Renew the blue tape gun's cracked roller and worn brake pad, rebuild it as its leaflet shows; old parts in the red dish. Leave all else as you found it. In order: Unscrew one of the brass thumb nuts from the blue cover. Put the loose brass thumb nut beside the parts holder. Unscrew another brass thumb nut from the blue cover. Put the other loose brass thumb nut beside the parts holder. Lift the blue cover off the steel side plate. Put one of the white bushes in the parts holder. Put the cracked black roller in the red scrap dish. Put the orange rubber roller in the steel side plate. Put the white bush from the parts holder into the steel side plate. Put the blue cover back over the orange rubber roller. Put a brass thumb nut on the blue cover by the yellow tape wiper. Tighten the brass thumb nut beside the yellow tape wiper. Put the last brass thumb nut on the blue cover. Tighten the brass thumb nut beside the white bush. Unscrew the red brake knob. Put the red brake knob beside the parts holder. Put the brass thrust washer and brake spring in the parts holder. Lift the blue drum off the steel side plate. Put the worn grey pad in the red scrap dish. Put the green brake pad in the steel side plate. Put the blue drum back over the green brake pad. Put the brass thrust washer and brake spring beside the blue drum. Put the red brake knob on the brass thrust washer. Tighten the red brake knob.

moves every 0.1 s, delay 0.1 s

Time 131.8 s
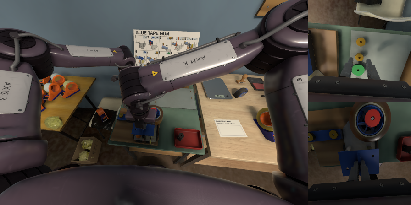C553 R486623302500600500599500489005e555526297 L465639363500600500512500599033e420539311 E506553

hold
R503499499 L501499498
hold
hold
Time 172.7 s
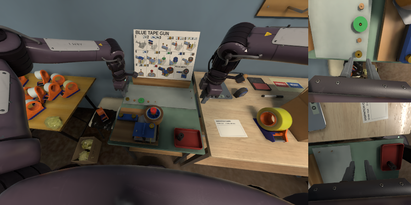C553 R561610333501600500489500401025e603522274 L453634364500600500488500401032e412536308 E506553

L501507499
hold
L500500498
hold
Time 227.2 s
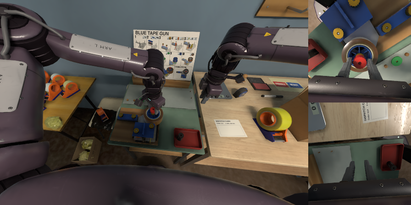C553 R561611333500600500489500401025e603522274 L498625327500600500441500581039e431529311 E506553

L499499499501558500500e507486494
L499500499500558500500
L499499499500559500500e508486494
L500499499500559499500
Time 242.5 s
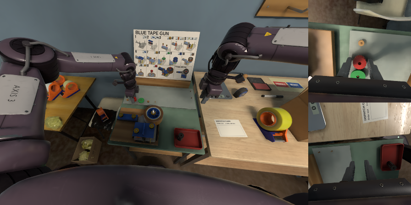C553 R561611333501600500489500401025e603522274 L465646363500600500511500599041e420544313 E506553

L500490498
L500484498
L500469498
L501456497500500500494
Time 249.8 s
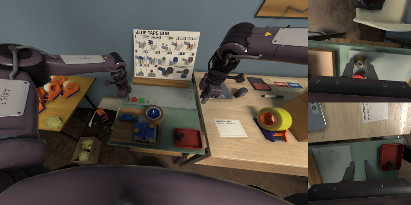C553 R561610332501600500489500401025e604522273 L453647364500600500511500599027e412546310 E506553

hold
L500499499500500500515
L500499499500500500510
hold
hold
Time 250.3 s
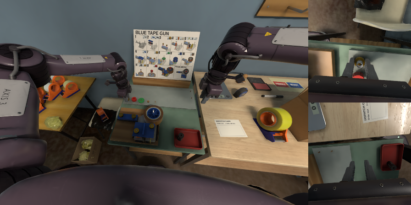C553 R561610333501600500489500401025e603522274 L453647365500600500511500599029e412546310 E506553

hold
hold
hold
hold
R494500498 L500496498
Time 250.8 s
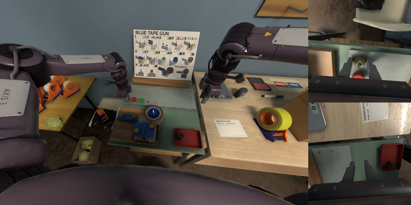C553 R561610333501600500489500401025e603522274 L453647365500600500511500599037e412546310 E506553

R485500497 L500492498
R472499496 L499485499
R461499495 L499479499
R453499494e475496519 L500467499
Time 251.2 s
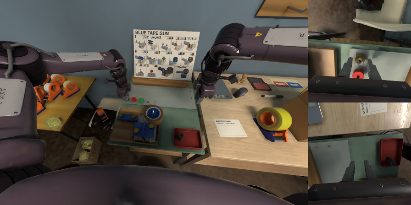C553 R552611332501600500489500401025e600522276 L452643365500600500511500599037e411544309 E506553

R450499494e470496520 L500459497500500500515
R449499494e468498520 L499465493
R449500494e466500520 L499477488
R449500494e464500518 L499492489
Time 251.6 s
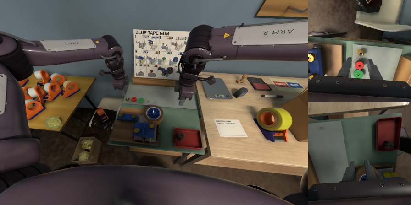C553 R530611330501600500489500401025e589520285 L452628363500600501511499599048e409537307 E506553

R449500494 L500503492
R450500494 L500505494
R453501494
R463508495
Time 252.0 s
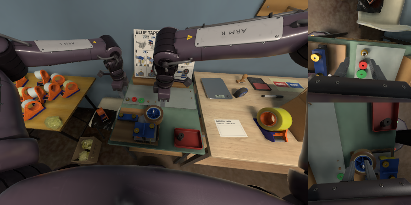C553 R508611328501600500489500401025e572520292 L452628360500600500511500599052e407537305 E506553

R476515496
R489517498 L502499499
R498514499
R501508499
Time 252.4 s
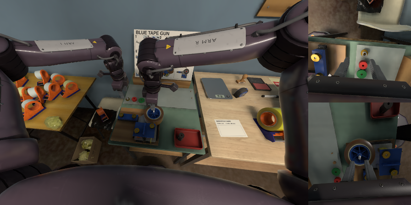C553 R498617327501600500488500401025e562524296 L453628360500600500511500599052e408537305 E506553

hold
hold
hold
hold
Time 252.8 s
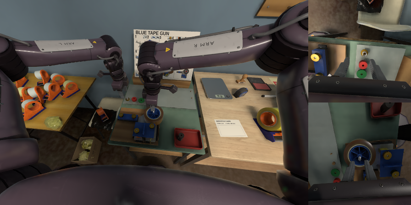C553 R498619327501600500489500401025e562526297 L452628360500600500511500599052e407537305 E506553

hold
R502499499
R503499498
R503499498 L502499498
hold
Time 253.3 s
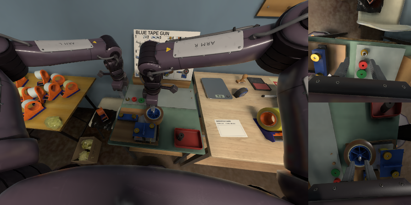C553 R498618327501600500489500401025e563526297 L452628360500600500511500599052e407537305 E506553

L501499499
hold
R501502499e498499500
R501509498
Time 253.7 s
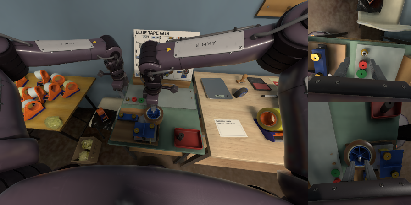C553 R499619327500600500489500401025e563525297 L453628360500600500511500599052e408537305 E506553

R501517498
R501527498
R501531499
R501525499
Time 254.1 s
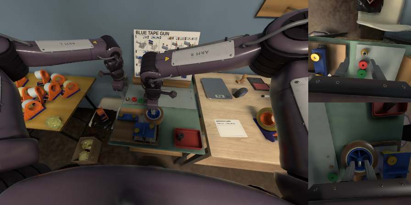C553 R499628327501600500489500401025e562529299 L453628360500600500511500599052e408537305 E506553

R501515499
R501506498
hold
hold
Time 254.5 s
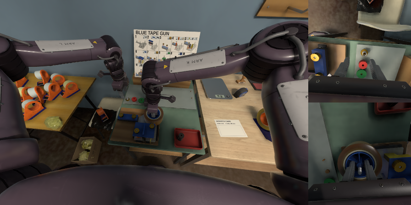C553 R499634327501600500489500401025e561534300 L453628360500600500511500599052e408537305 E506553

R501499499500500501484
hold
hold
hold
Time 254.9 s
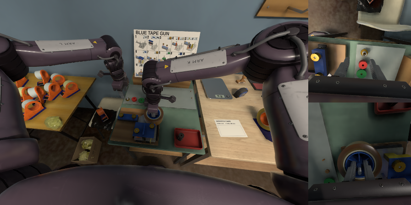C553 R499634327500600500489500401016e562534300 L453628360500600500511500599052e408537305 E506553

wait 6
R500499499
hold
hold
R500494498
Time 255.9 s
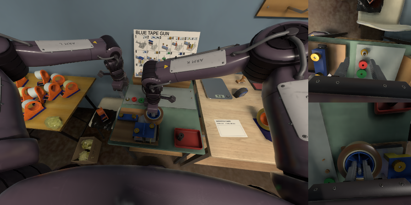C553 R499634327500600500488500401015e561534300 L453628360500600500511500599052e408537305 E506553

R500488498
R501480499e500489496
R501473499e500484494
R501468498
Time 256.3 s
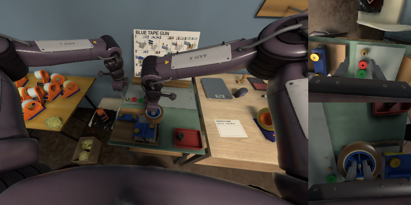C553 R498628327500600500489500401015e562531299 L453628360500600500511500599052e407537305 E506553

R501467498
R501468499
R502469500 L501498499
R509475502 L501493498
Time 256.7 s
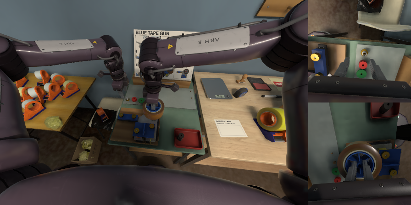C553 R499614327500600500489500401015e563524296 L453628360500600500511500599052e407537305 E506553

R518483507e507486491 L503485497
R533492514e513485489 L509475493e505486498
R546496520e522492490 L516468488e509477496
R552498523e525499493 L527473480e511479497
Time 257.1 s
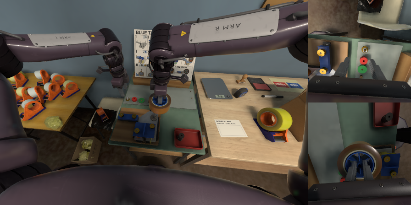C553 R509609332500600500489500401015e568517291 L455620358500600500511500599052e408533304 E506553

R553499524e522501494 L537483474e515482499
R553499524e521504495 L541493470e518487503
R552498524e519507497 L543498469e519494506
R552499524e515506497 L543499469
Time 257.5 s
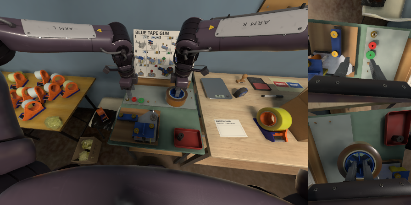C553 R532608343499600500489500401015e579517288 L470614347500600500511500599052e412525303 E506553

R551501523e511505498 L542499468
R549508522e508508502 L542499469e526494507
R546518521 L541500470e530491505
R535531516e506524510 L534502475e526495505
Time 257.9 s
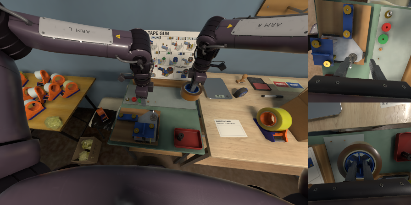C553 R555612353500600500489499401015e586520287 L489614334500600501511499599052e422523306 E506553

R522539510e508533513 L524505482e519502505
R509533504 L512509490e511505505
R501520500 L503511495
R498508499 L499507497
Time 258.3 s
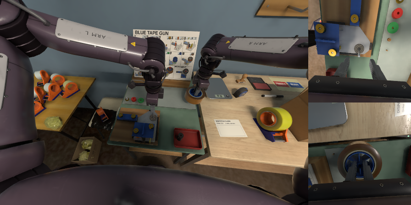C553 R563626357500600500489500401015e588531290 L498617327499600500511500599052e430522307 E506553

R498501498
hold
hold
hold
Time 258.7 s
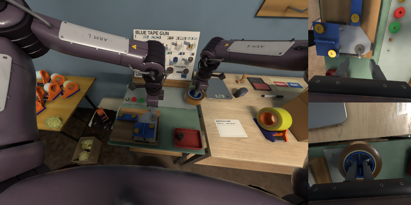C553 R563628357500600500489500401015e589532291 L498618327500600500511500599052e431523308 E506553

L499500499
R498498498 L498500499
R497498498 L497500499
hold
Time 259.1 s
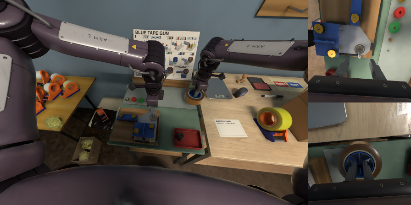C553 R563628357500600500489500401015e589532291 L498619327500600500511500599052e431523308 E506553

hold
hold
L499508499
L499517499
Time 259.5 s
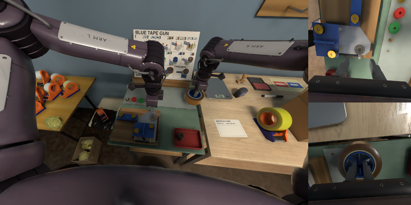C553 R563628357500600500489500401015e589532291 L498619327500600500511500599052e430523308 E506553

L499529498
L499537499
L499539499
L499536499e508519508
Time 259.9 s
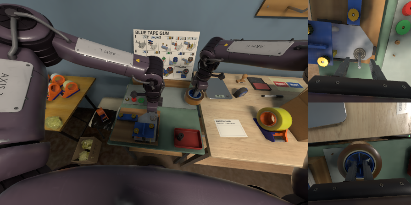C553 R563628357500600500489500401015e589532291 L498633327499600500511500599052e432530311 E506553

L499529498e508515506
L499520498
L499510499
hold
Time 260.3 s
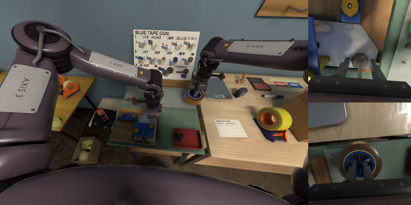C553 R563628357500600500489500401015e589532291 L497645327500600500511500599052e435536314 E506553

hold
L500499499500500500483
hold
hold
hold
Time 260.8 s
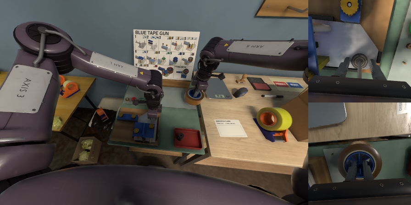C553 R563628357500600500489500401015e589532291 L498645327500600500511500599049e435537314 E506553

hold
R499498499
hold
L499499499500500500490
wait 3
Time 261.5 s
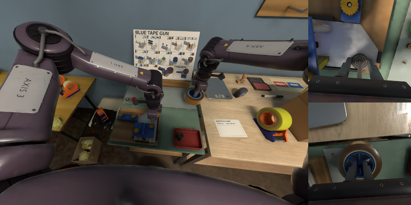C553 R563628357500600500489500401015e589532291 L498645327500600500511500599042e435537314 E506553

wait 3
L499494499
L499488499
L499479499
L499472499
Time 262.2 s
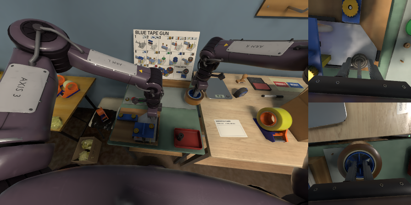C553 R563628357500600500489500401015e589532291 L498641327500600500511500599042e435536313 E506553

L499468499
L499468498e496483493
L499468498e497482492
L501469498e498484493
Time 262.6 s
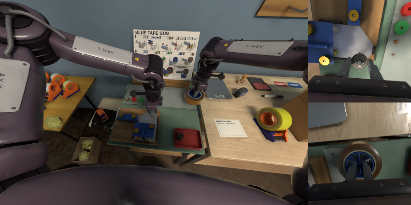C553 R563628357500600500489500401015e589532291 L498628327500600500511500599042e432529311 E506553

L507476494e503490496
L514484489e511493498
L527492481
L538497474
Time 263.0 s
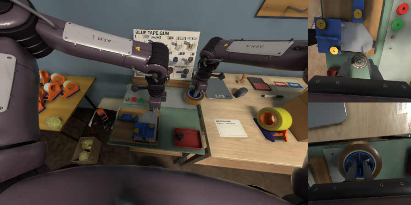C553 R563628357500600500489500401015e589532291 L502618324500600500511500599042e433523308 E506553

L544500470
L546500469
L546499469500500499500e543502497
L545500468e543501493
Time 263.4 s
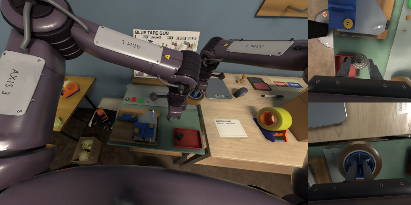C553 R563628357500600500489500401015e588532291 L522618311499600500511500599042e449524309 E506553

L543503469
L540509471
L531521479
L519531486
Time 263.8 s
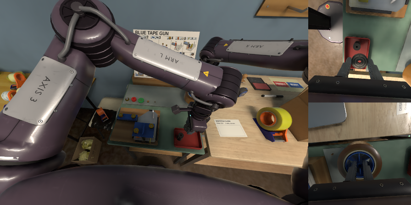C553 R563628358500600500489500401015e588532291 L540622298499600500511500599042e469526305 E506553

L508528493
L501519498
L498509499
hold
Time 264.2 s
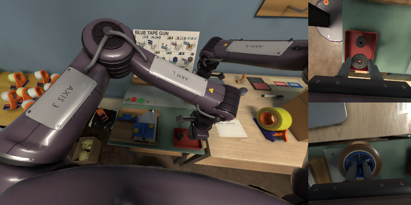C553 R562628358500600500489500401015e588532291 L544633296500600500511500599042e476534304 E506553

hold
hold
hold
hold
hold
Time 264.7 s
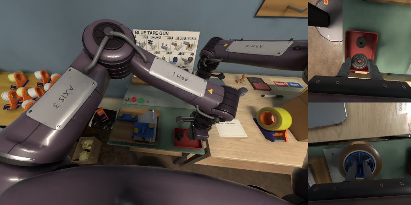C553 R563628358500600500489500401015e588532291 L544633296500600500511500599042e476534305 E506553

hold
hold
L499503499
L498509499
L498518499
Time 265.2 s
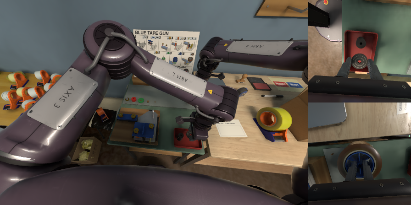C553 R562628358500600500489500401015e588532291 L544634296500600500511500599042e476534305 E506553

L498525499e506513501
L498527499e506514501
L498523499
L499517499
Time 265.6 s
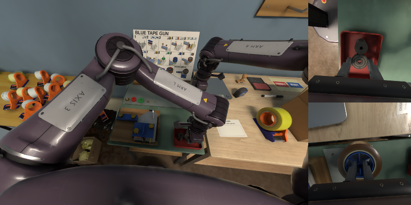C553 R562628358500600500489500401015e588532291 L544645296500600500511500599042e478540305 E506553

L499510499e501512502
L499504499
hold
hold
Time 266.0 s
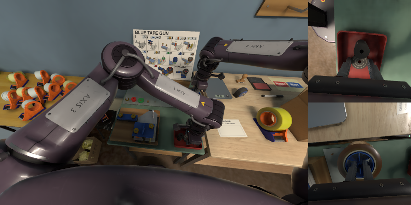C553 R562628357500600500489500401015e588532291 L544649296500600500511500599042e479544306 E506553

hold
L499499499500499500514
L499500499500499500509
hold
L498499499
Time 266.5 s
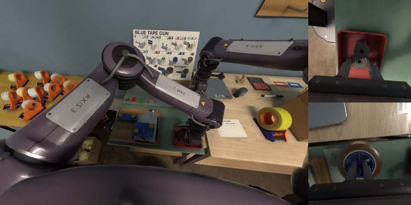C553 R562628358500600500489500401015e588532291 L544649296500600500510500599042e479544306 E506553

hold
hold
hold
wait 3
L499491499
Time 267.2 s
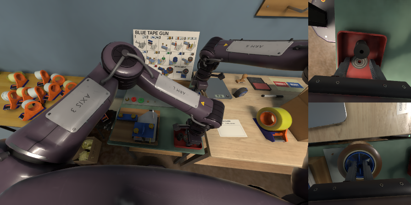C553 R562628358500600500489500401015e588532291 L544649296500600500510500599051e479544306 E506553

L499482499
L499472499
L498463499
L495455503
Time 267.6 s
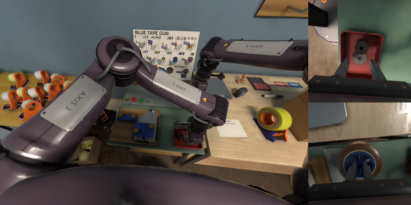C553 R562628357500600500489500401015e588532291 L544642296500600500510500599051e477540306 E506553

L489453508e482472499
L477461519
L467472529
L461485536
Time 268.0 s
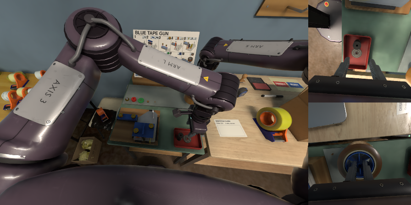C553 R562628358500600500489500401015e588532291 L538623301500600500510500599051e468529307 E506553

L458495538500501500500
L457500539
L457500539e466496502
L457499538
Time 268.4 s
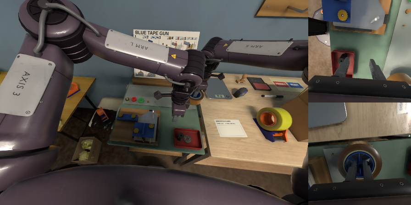C553 R563628357500600500489500401015e589532291 L522619318500600500511500599051e451526310 E506553

L457499538
L457499538
L457499539
L457500539e483500498
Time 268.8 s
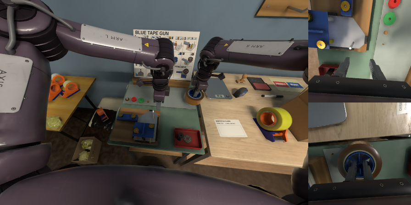C553 R563628357500600500489500401015e589532291 L503619336500600500511500599051e437525310 E506553

L458502538
L461511536
L464522532
L473535524
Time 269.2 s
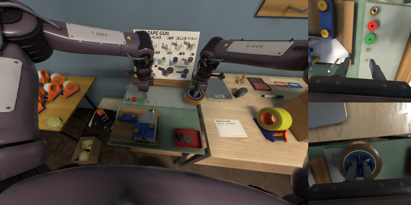C553 R563628357500600500489500401015e589532291 L486621353500600500511500599051e429527309 E506553

L484541514
L492534505e502526509
L498521500e502519506
L500510498
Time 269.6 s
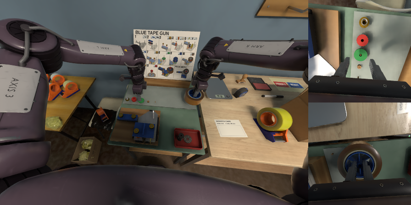C553 R563628357500600500489500401015e589532290 L477637361500600499511501599051e428537312 E506553

hold
hold
hold
hold
